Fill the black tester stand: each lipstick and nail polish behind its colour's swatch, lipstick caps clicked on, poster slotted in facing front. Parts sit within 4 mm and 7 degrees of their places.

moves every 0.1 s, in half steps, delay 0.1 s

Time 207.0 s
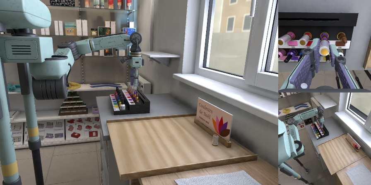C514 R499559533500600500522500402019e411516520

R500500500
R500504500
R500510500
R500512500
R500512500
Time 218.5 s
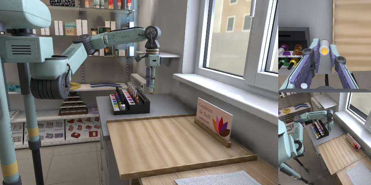C514 R516552502501600500521499402019e426509518

R432494584e430510505
R445514567
R463532546
R481538523
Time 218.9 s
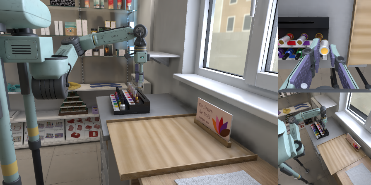C514 R503553518501600499521499402019e414512519

R492532510
R499518502
hold
hold
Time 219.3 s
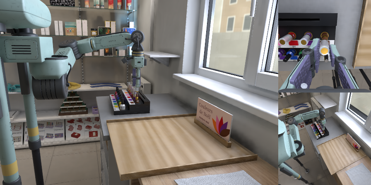C514 R502558520500600500521500402019e413515520

hold
R501502498
R501506498
R501510498
R500512500
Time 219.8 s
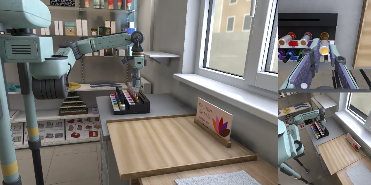C514 R502559520500600500521500402019e413516520

R500512500
R500512500
R500512500e498500499
R500512500e498500499
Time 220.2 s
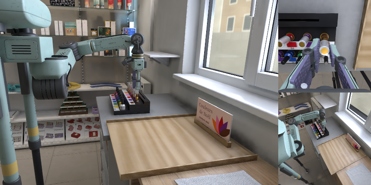C514 R502562520500600500521500402019e413517520

R498510499e498500499
R500510500
R500512500
R500512500
